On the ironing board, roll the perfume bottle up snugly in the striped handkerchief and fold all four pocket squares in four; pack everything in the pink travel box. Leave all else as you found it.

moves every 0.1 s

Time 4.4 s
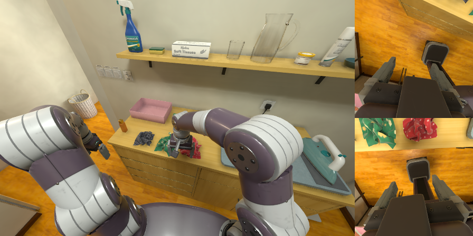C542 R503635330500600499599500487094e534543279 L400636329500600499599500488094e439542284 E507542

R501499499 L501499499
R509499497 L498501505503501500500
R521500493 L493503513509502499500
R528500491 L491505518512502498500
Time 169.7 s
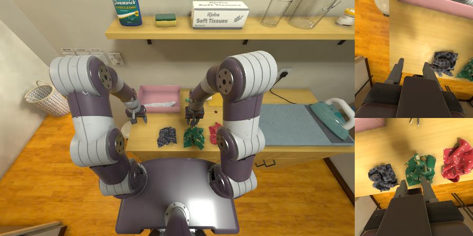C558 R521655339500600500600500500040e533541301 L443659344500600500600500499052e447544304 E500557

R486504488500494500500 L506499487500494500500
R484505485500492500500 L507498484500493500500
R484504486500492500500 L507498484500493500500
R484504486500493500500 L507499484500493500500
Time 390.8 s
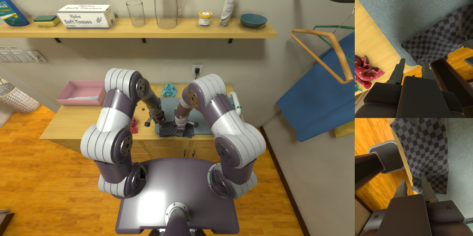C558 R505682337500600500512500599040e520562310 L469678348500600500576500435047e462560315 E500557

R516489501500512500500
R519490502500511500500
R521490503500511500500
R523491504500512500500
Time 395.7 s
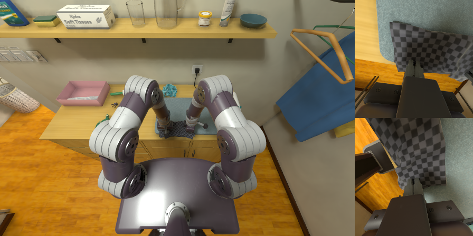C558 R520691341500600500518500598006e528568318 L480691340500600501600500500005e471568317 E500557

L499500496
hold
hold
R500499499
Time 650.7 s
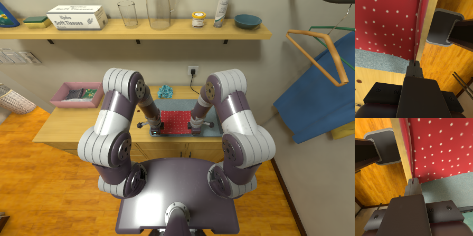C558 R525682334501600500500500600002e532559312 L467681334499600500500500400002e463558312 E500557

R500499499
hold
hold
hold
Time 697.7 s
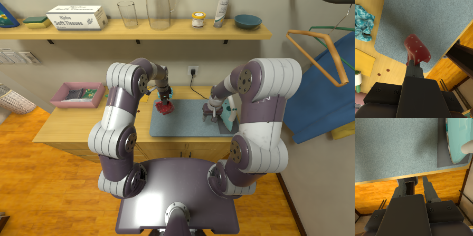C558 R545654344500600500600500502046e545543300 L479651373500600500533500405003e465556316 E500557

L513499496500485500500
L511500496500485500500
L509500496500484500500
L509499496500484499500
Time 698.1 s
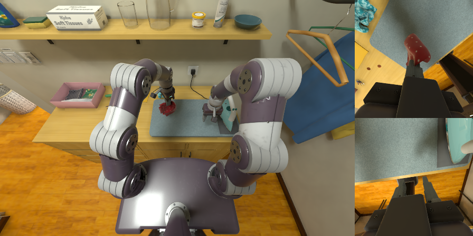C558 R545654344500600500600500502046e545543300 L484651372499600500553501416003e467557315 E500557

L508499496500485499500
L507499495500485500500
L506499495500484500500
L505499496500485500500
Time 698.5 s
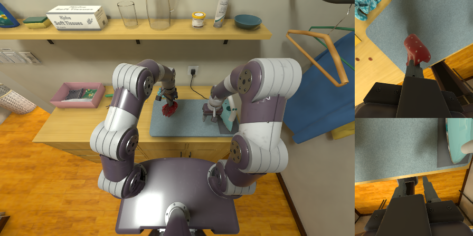C558 R545654344500600500600500502046e545543300 L488651370500600500572500430003e469556314 E500557

L504500496500485500500
L503500496500484500500
L503499496500484500500
L502499496500485500500
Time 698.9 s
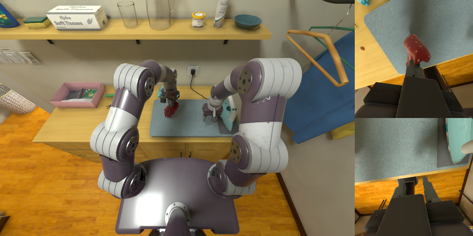C558 R545654344500600500600500502046e545543300 L489651369499600500586501449003e470556314 E500557

L502500495500485500500
L501500495500485499500
L501499495500485499500
L500499495500484500500
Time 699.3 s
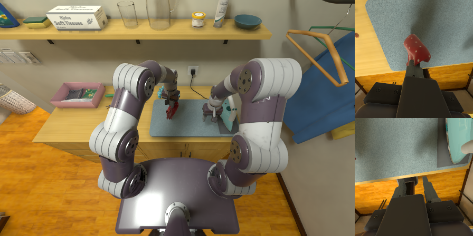C558 R545654344500600500600500502046e545543300 L490651367500600500595500469003e470555313 E500557

L500500495499484500500
L500500496499485500500
L500500496500485500500
L499501495500485500500
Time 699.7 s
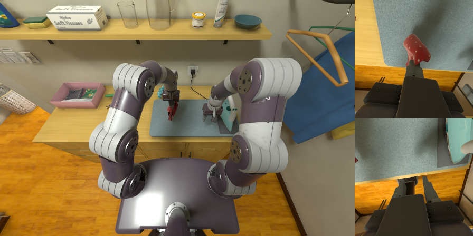C558 R545654344500600500600500502046e545543300 L490651366500600500600500492003e470555312 E500557

L498504495500491497500
L496507496500497495500
L491512496501499494500
L488518495501500494500
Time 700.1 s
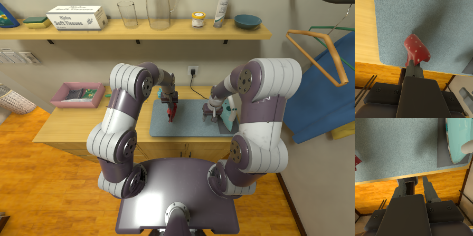C558 R545654344500600500600500502046e545543300 L488655364505600500600495501003e468555312 E500557

L487519496500500494500
L486519496500500494500
L485518496501500493500
L484517496501500492500
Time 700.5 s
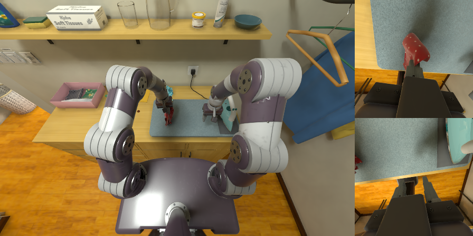C558 R545654344500600500600500502046e545543300 L483664363515599500599485500003e463558315 E500557

L483516497500500492500
L482516498500500492500
L482515498500500492500
L482514498501500493500
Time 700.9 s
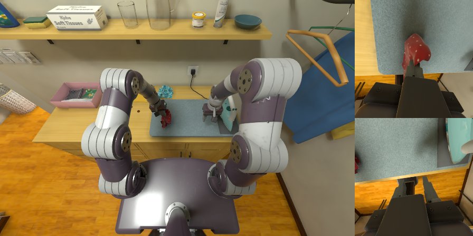C558 R545654344500600500600500502046e546543300 L476671362527596500596473500003e456562318 E500557

L483513498501500493500
L484513497500500492500
L484512497500500492500
L484512498500499492500
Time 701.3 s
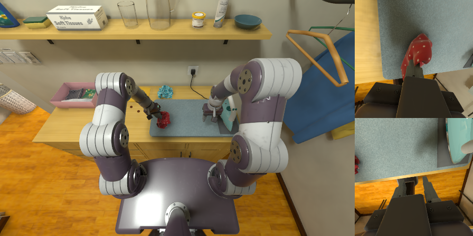C558 R545654344500600500600500502046e546543300 L469677362538593500593462500003e448567321 E500557

L485511499501499493500
L485510498501500493500
L485509498500500492500
L484510498500500492500
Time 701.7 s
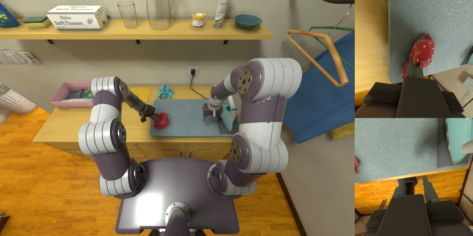C558 R545654344500600500600500502046e546543300 L462682361548587500587452501003e440574323 E500557

L484509499501500492500
L484509499501500492500
L484509499500500493500
L484508499500500494500
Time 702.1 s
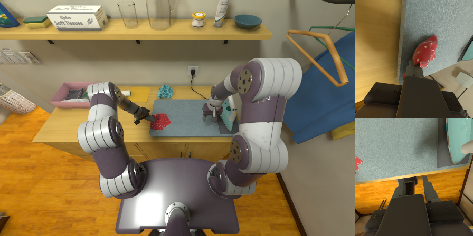C558 R545654344500600500600500502046e546543300 L455686361558581500581442500003e432581325 E500557

L490504499
hold
L500499498500500500500
hold
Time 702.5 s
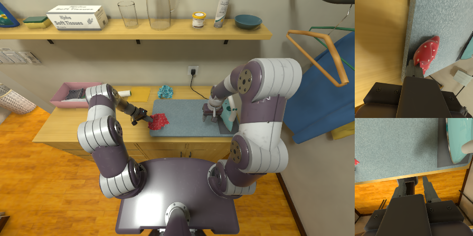C558 R545654344500600500600500502046e546543300 L453687361561579500579439500003e429583325 E500557

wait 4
L501499499
hold
L501499499500500500514
L502498499500500500509
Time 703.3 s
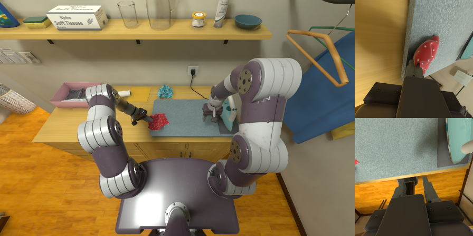C558 R545654344500600500600500502046e546543300 L453687361561579500579439500016e429583325 E500557

L504496499500500500521
L505495499
L505495500500500500513
L506495500
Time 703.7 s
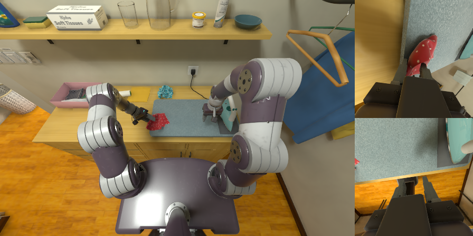C558 R545654344500600500600500502046e546543300 L455686362561579500579439500035e430582325 E500557

L506495499
hold
hold
hold
hold
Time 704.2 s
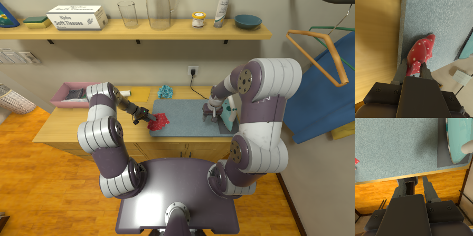C558 R545654344500600500600500502046e546543300 L456685361561579500579439500035e431581325 E500557

L490493499
L480487499
L477483499500500504500
L479482499500500509500
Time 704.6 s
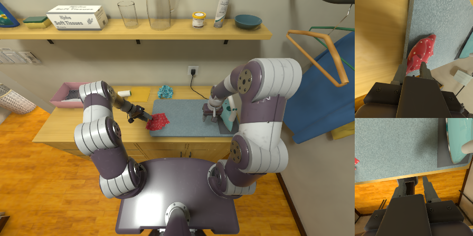C558 R545654344500600500600500502046e546543300 L448680362558581500581442500035e429578323 E500557

L484481498500500512500
L488482498500500512485
L493484499500500512500
L497487499499500512500
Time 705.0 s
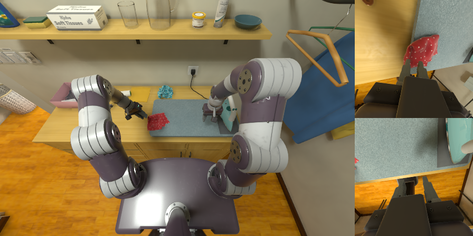C558 R545654344500600500600500502046e546543300 L443673362543590501590457500020e431569319 E500557

L499488499499500512500
L500488499500500512500
L502489498500500512500
L505490498499501512500
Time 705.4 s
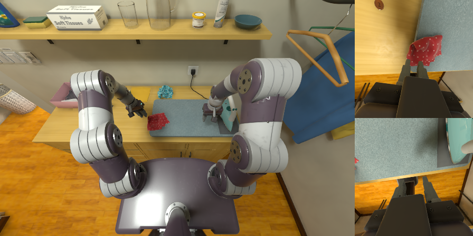C558 R545654344500600500600500502046e546543300 L443668361526596501596474500020e438562316 E500557

L507492499499500511500
L508494499500500511500
L506496499
L503498498500500502500
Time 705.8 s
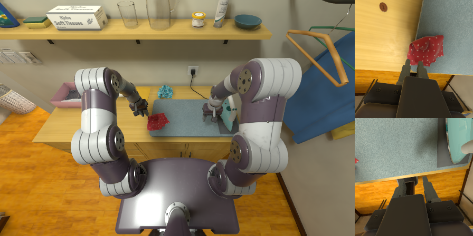C558 R545654344500600500600500502046e545543300 L446666361514599501599486500020e443558314 E500557

hold
hold
hold
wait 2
L500499498
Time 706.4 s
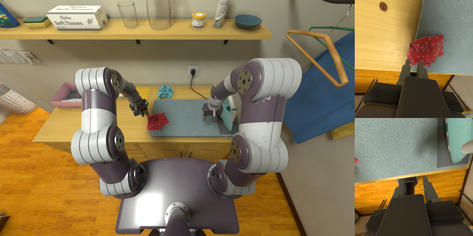C558 R545654344500600500600500502046e546543300 L446666361514599500599486500020e444558314 E500557

hold
hold
hold
L510507497500500503479
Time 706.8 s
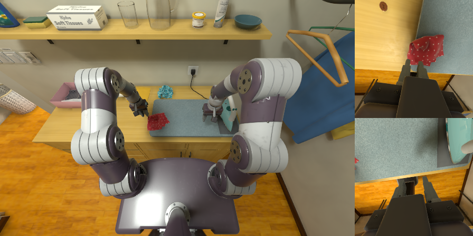C558 R545654344500600500600500502046e546543300 L446667361514599501599486501020e444558314 E500557

L518514495500500506500
L521517494500501507500
L520517495500501506500
L517518496500500506500
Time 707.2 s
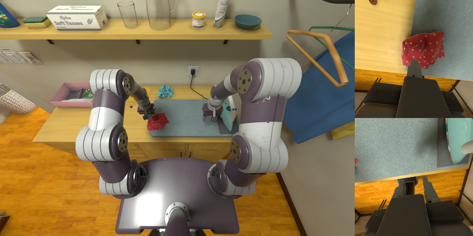C558 R545654344500600500600500502046e545543300 L454674359504600500600496500000e450561316 E500557

L514519497500500506500
L513519497
L512519498500500501500
L511520498
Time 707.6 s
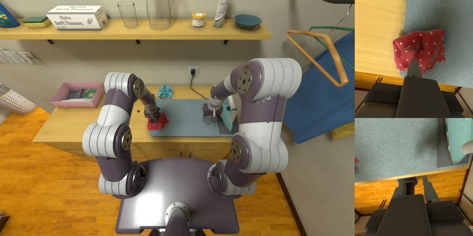C558 R545654344500600500600500502046e546543300 L460683358500600499600500500000e456566320 E500557

L509520498
L505512498
L501503499
hold
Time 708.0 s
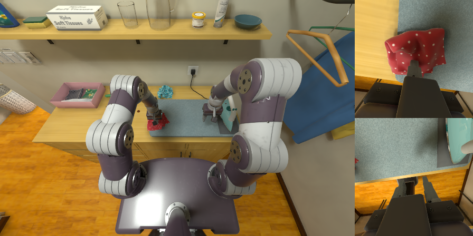C558 R545654344500600500600500502046e546543299 L462688358500600499600500500000e458570322 E500557

hold
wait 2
L500499500
hold
hold
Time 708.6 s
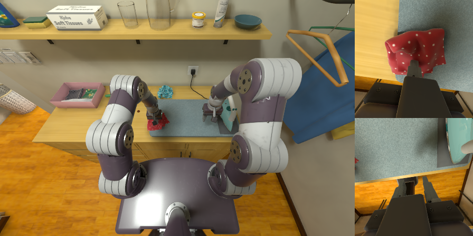C558 R545654344500600500600500502046e546543300 L462687358500600499600500500000e458570322 E500557

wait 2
L500500500
hold
L500501499
hold
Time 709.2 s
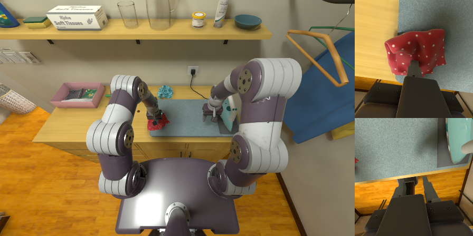C558 R545654344500600500600500502046e546543300 L462688358500600499600500500000e458571323 E500557

hold
L499500499
hold
L500501499
hold
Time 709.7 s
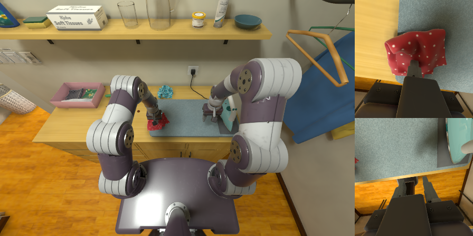C558 R545654344500600500600500502046e546543300 L462688358500600499600500500000e458571323 E500557

L500500499
L500500499
L500501499
hold
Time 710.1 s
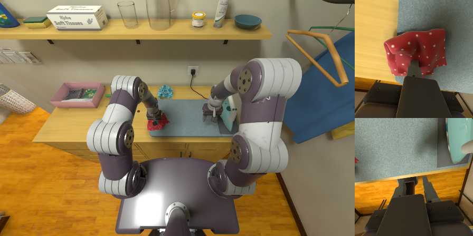C558 R545654344500600500600500502046e546543300 L462689358500600499600500500000e458572323 E500557

L500500499
L500500499
hold
L500500499
L500501499
